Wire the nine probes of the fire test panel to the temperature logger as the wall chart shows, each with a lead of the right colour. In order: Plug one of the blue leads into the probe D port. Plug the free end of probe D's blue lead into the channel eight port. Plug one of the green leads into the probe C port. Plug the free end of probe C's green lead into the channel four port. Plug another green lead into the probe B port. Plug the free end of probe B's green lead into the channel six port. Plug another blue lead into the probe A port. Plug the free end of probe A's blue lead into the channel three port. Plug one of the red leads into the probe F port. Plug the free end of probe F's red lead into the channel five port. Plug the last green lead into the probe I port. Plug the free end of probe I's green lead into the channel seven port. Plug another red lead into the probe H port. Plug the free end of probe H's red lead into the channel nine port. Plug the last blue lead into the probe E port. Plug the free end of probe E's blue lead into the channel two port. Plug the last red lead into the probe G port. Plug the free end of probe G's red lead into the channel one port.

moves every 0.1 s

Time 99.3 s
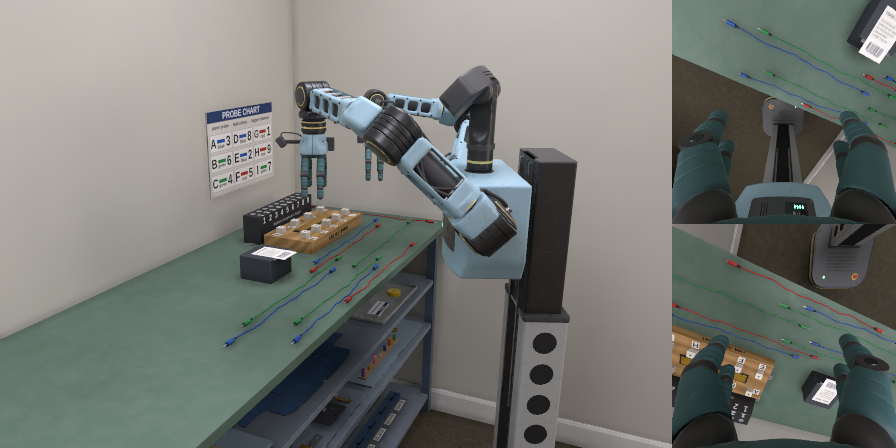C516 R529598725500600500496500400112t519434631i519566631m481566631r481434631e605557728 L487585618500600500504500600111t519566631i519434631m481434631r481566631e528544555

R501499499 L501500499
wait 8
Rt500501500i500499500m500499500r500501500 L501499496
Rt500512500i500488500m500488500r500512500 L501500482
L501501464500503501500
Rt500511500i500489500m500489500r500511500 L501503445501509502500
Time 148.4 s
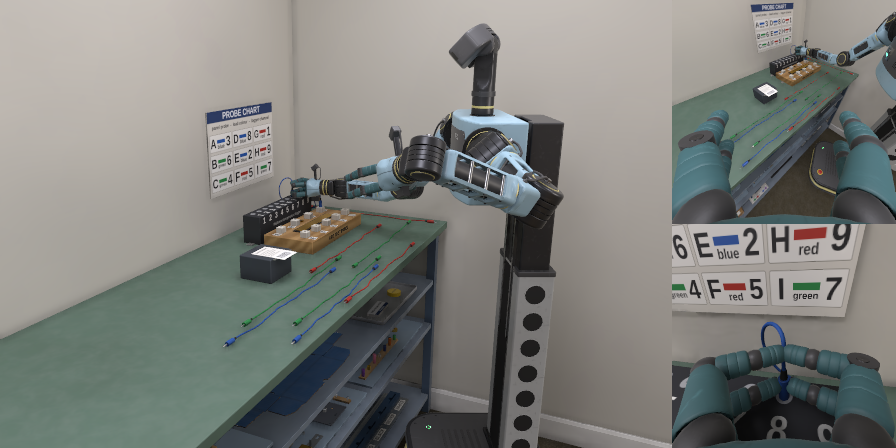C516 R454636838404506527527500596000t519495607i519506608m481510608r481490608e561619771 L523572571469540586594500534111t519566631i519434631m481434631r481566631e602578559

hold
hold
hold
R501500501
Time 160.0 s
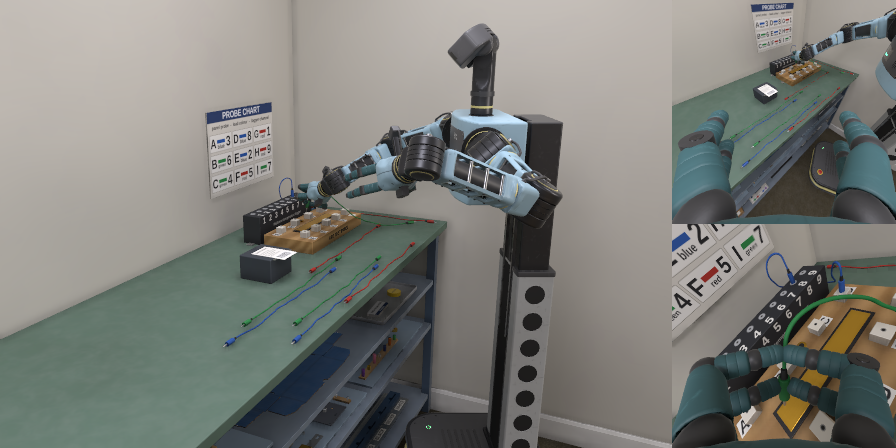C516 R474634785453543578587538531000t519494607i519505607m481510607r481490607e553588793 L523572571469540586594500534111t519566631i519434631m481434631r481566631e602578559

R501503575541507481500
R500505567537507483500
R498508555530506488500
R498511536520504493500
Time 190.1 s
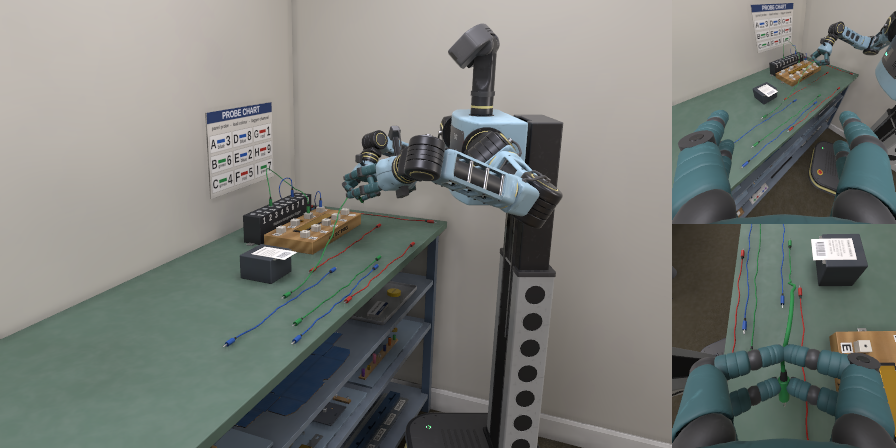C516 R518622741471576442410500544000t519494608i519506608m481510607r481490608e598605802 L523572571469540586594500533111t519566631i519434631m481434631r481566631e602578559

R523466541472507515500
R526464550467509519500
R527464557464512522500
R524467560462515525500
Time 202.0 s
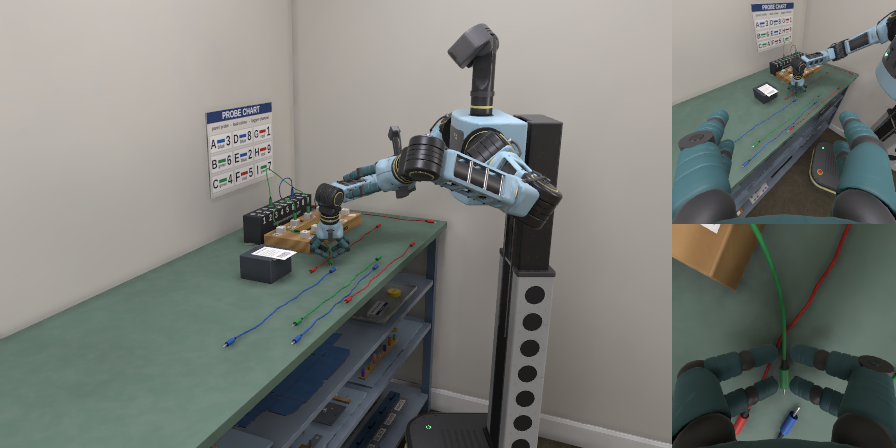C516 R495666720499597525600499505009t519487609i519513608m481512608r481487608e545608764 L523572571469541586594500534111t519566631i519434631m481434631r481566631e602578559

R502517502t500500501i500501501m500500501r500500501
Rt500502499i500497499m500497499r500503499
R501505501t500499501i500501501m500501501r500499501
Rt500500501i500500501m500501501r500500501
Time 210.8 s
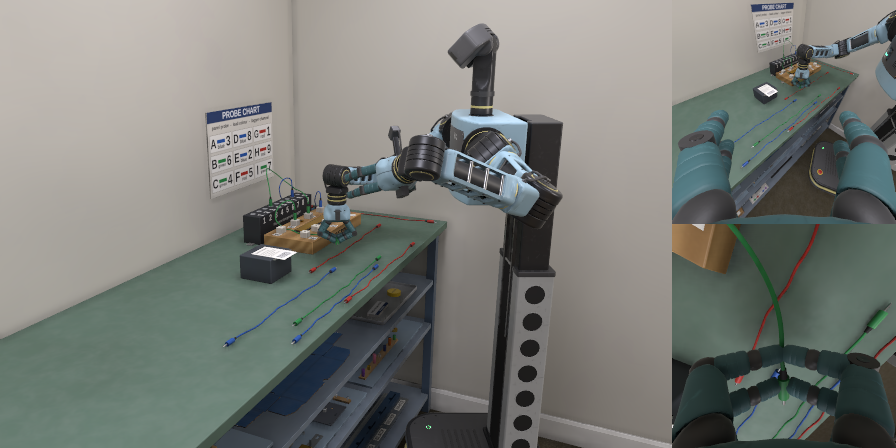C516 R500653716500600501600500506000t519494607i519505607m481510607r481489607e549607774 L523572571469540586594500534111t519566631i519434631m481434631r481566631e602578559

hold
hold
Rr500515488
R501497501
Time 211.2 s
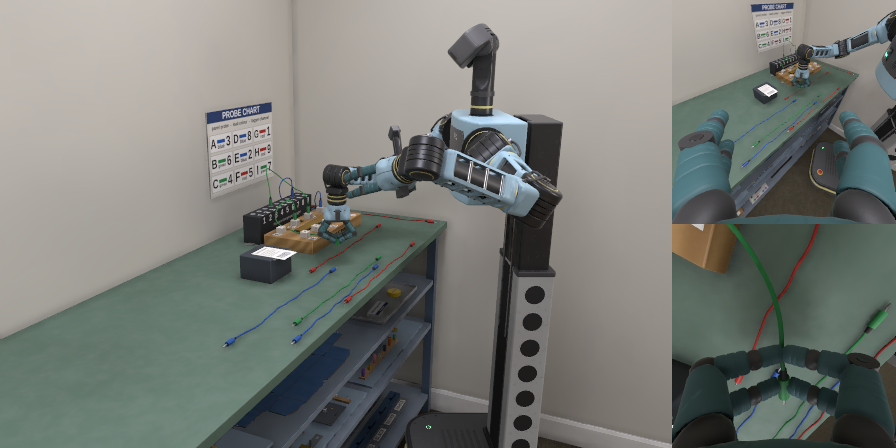C516 R501653716500600501600500506000t519494607i519505607m481510608r481489608e549607774 L523572571469540586594500534111t519566631i519434631m481434631r481566631e602578559

R501491501
R502484501
R505481501
R502483506500500503500
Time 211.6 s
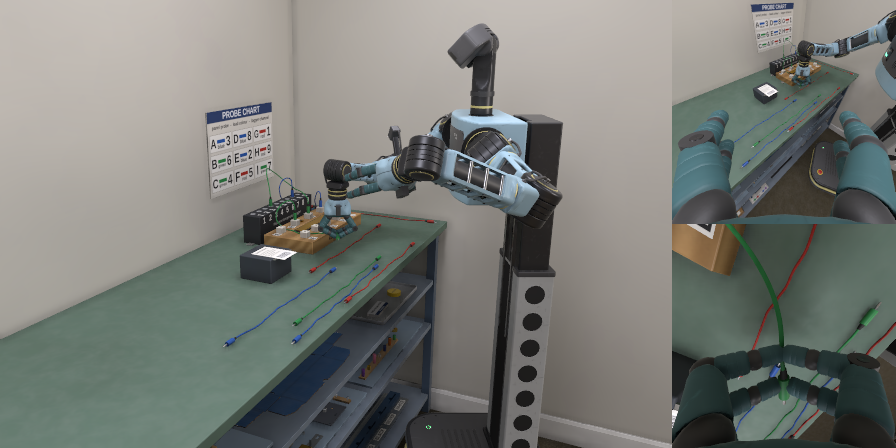C516 R501649716500600501600500506000t519494607i519505607m481510608r481489608e549606774 L523572571469540586594500534111t519566631i519434631m481434631r481566631e602578559

R493488516502502508500
R481491529504505513500
R470491542506507517500
R464488552508508519500
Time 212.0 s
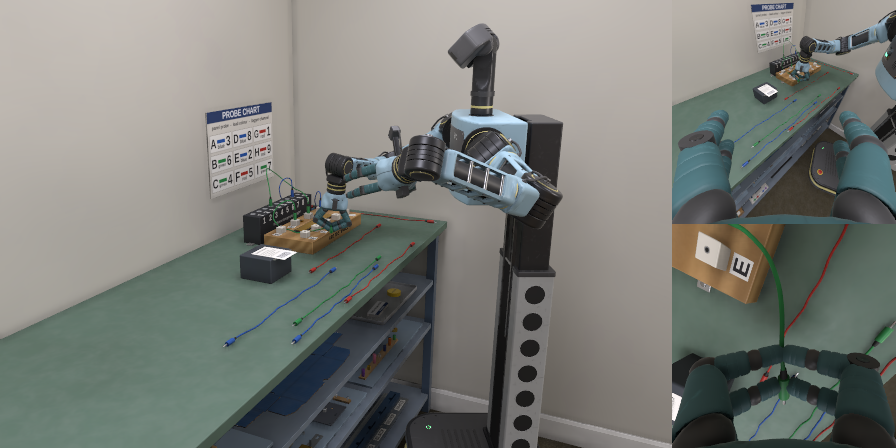C516 R494645726485599506599515500000t519494607i519505607m481510608r481489608e550604780 L523572571469540586594500534111t519566631i519434631m481434631r481566631e602578559

R461484559508509520500m500485488
R461481562508509520500
R463478564509509519500
R466475564509508518500
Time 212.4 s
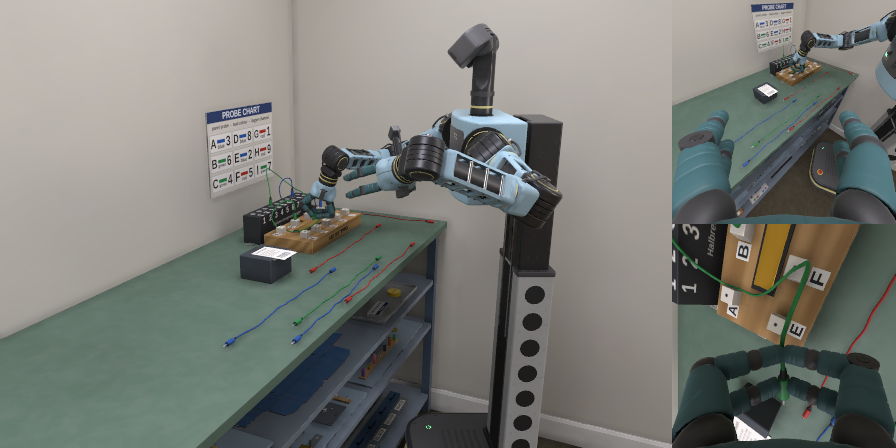C516 R480639746465592517593536493000t519494607i519505607m481510607r481489608e554599788 L523572571469540586594500534111t519566631i519434631m481434631r481566631e602578559

R468473564510507518500
R470470565510507518500
R473469565511506518500
R475467565512505518500
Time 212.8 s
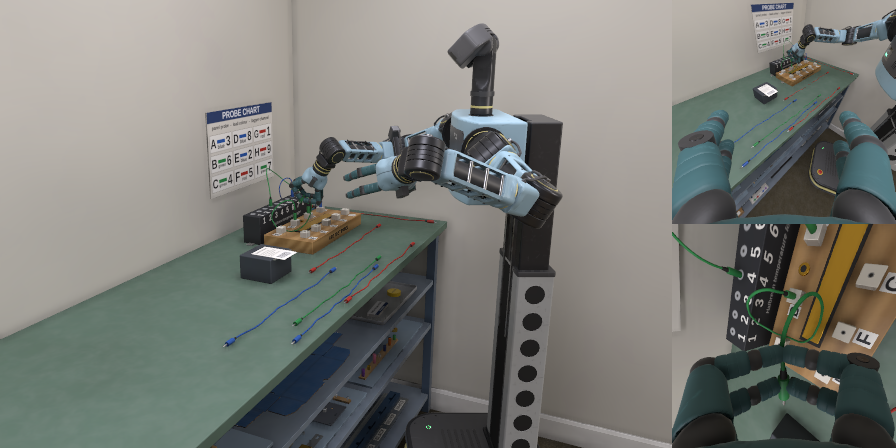C516 R469629768450581530583555491000t519494607i519505607m481510607r481489608e558593795 L523572571469540586594500534111t519566631i519434631m481434631r481566631e602578559

R477465565514503518500
R479463565516502517500
R481462565518501517500
R482461564521498516500
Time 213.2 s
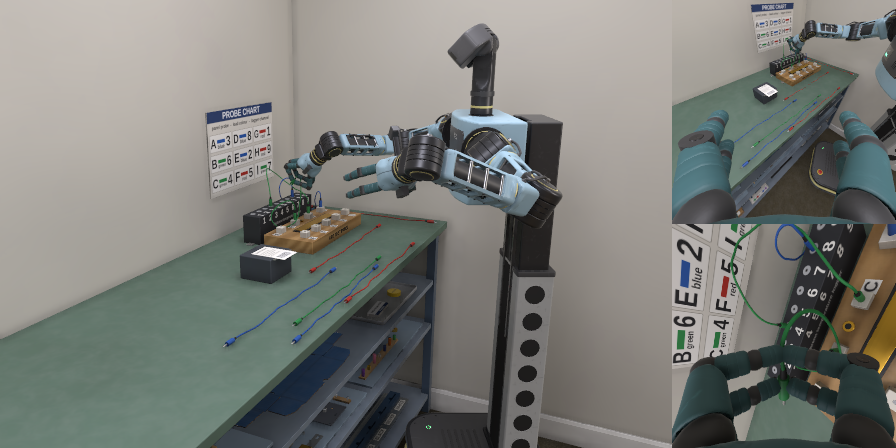C516 R461616790436563545570571501000t519494607i519505607m481510607r481489608e563588801 L523572571469540586594500534111t519566631i519434631m481434631r481566631e602578559

R482461564526495515500
R481464560532491513500
R481469553538487510500
R481480543543483506500
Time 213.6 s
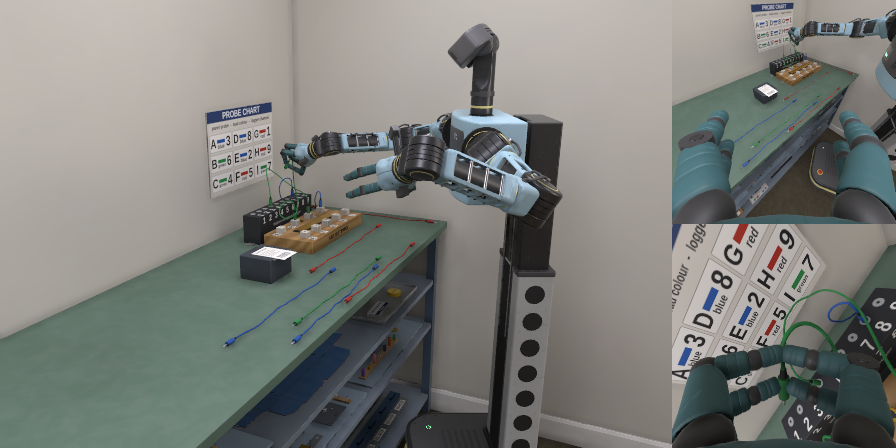C516 R453604809424534554558574535000t519494607i519505607m481510607r481489608e567584805 L523572571469540586594500534111t519566631i519434631m481434631r481566631e602578559

R481492530545481501500
R483508520546479497500
R484523512545479493500
R487537510544480490500
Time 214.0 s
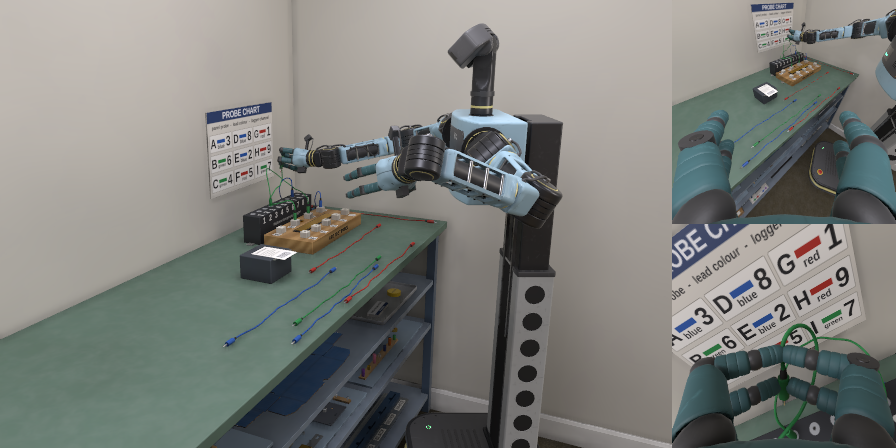C516 R447606816412510547546541578000t519494607i519505607m481510607r481489608e569585805 L523572571469540586594500534111t519566631i519434631m481434631r481566631e602578559

R491548512541483489500
R495553514534486489500
R499550513523491491500
R502542509514495494500
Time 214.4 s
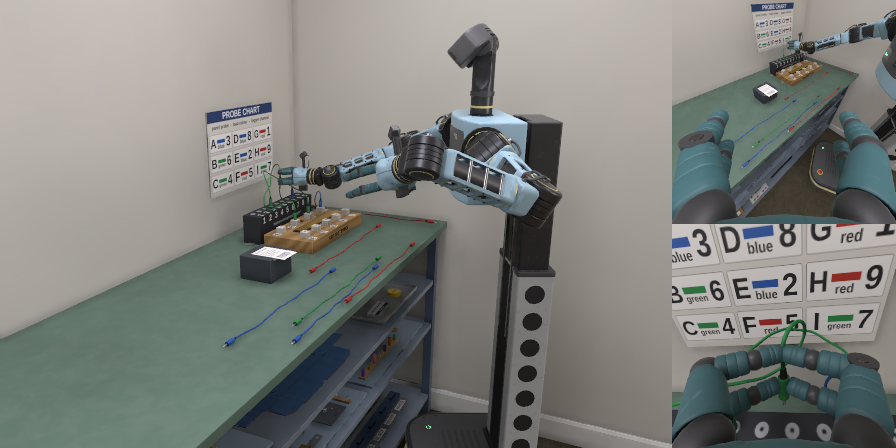C516 R444622820407505536536505593000t519494607i519505607m481510607r481489608e567590802 L523572571469541586594500534111t519566631i519434631m481434631r481566631e602578559

R503531505
R502522501
hold
R501505500
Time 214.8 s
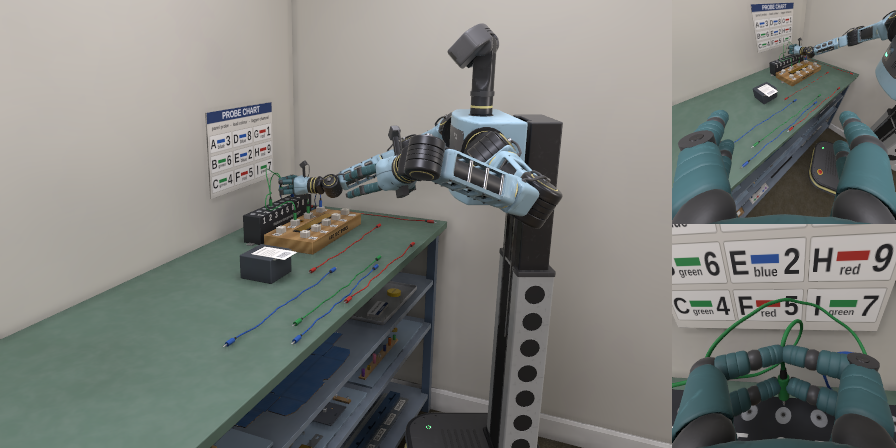C516 R444629821406505535535501594000t519494607i519505607m481510607r481489608e566594800 L523572571469541586594500534111t519566631i519434631m481434631r481566631e602578559

hold
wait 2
R501500500
R501502500
R502504499
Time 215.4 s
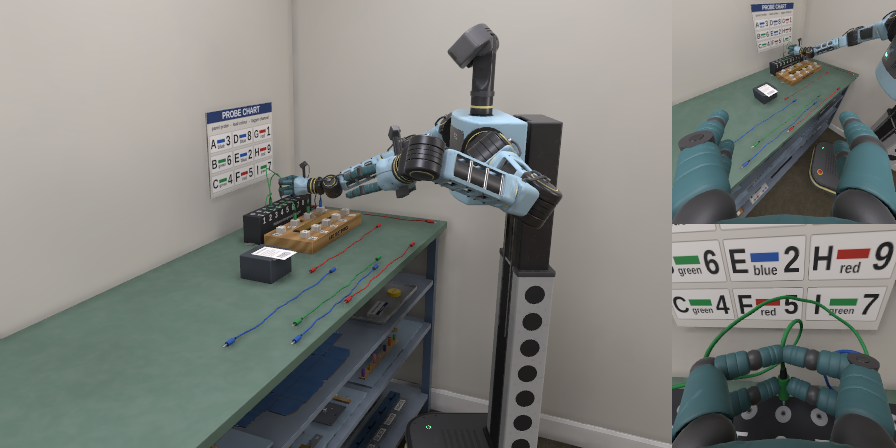C516 R444629821406505535535501594000t519494607i519505607m481510607r481489608e566594800 L523572571469541586594500534111t519566631i519434631m481434631r481566631e602578559

R503505499
R503506499
R502506499
R501507499
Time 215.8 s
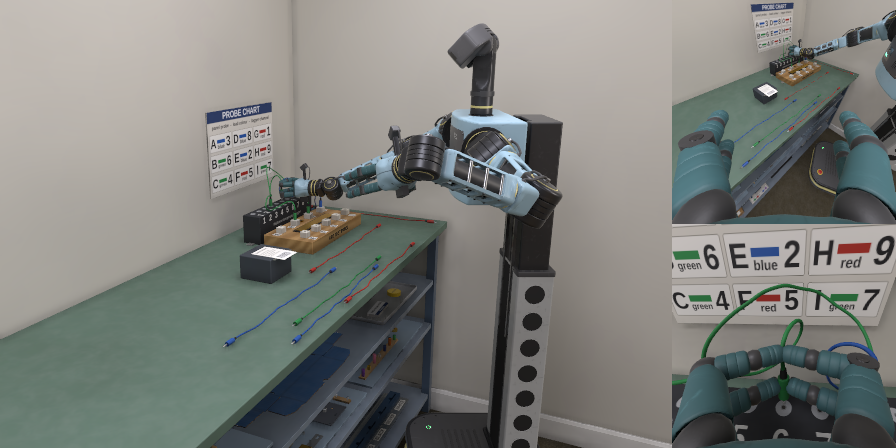C516 R445631820406505535535501594000t519494607i519505607m481510607r481489608e566595799 L523572571469541586594500534111t519566631i519434631m481434631r481566631e602578559

R501507500
R501507500
R501507500
R502507500
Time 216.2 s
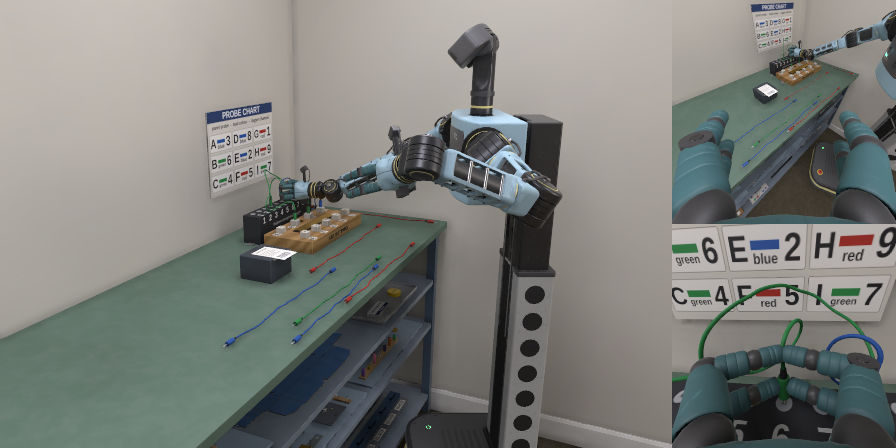C516 R445634820406505535535501594000t519494607i519505607m481510607r481489608e565596798 L523572571469540586594500534111t519566631i519434631m481434631r481566631e602578559

R502508500
R501510500
R501510500
R501511500
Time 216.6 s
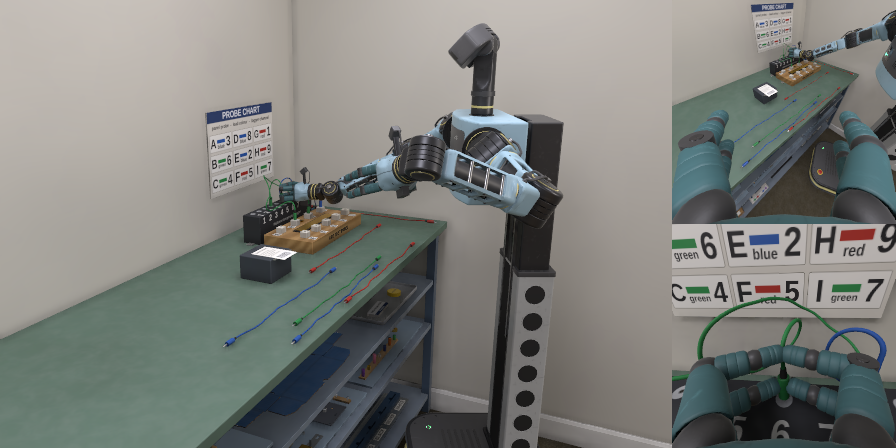C516 R445635820406505535535501594000t519494607i519505607m481510607r481489608e564597797 L523572571469540586594500534111t519566631i519434631m481434631r481566631e602578559

R501512500
R501513500
hold
hold
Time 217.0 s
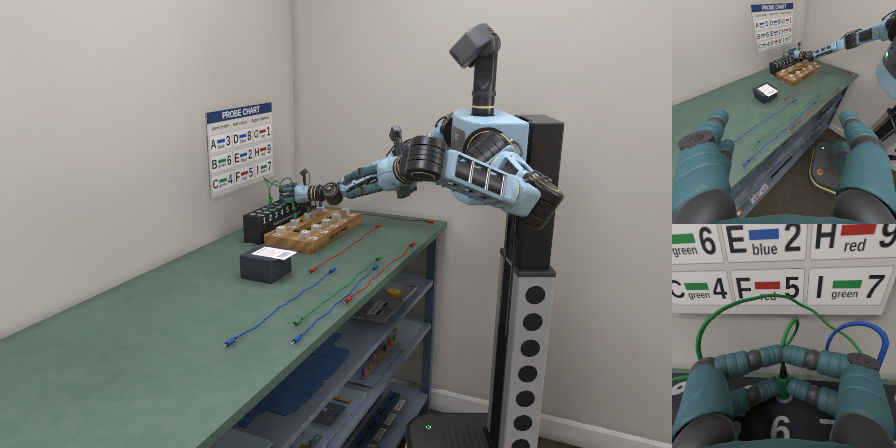C516 R445636820407506535535500594000t519494607i519505607m481510607r481489608e563598796 L523572571469540586594500534111t519566631i519434631m481434631r481566631e602578559

R501506500
R501504500
R501501500
R501499500
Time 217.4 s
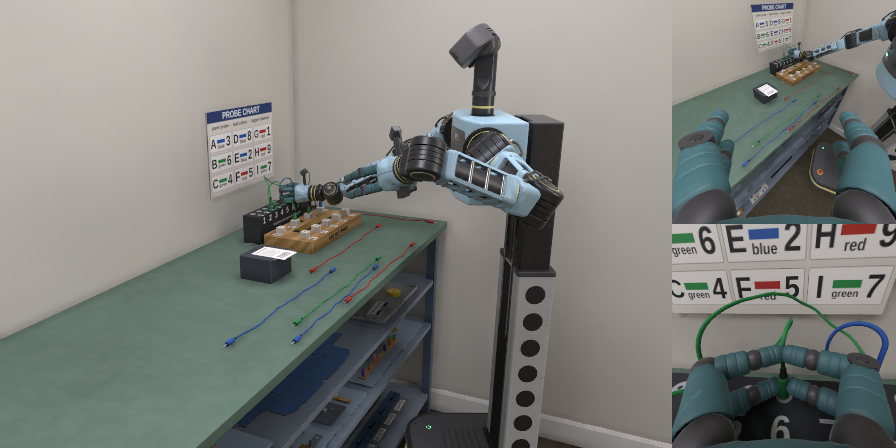C516 R445636820407506535535501594000t519494607i519505607m481510607r481489608e564598797 L523572571469540586594500534111t519566631i519434631m481434631r481566631e602578559

R501498500501500501500
hold
hold
hold
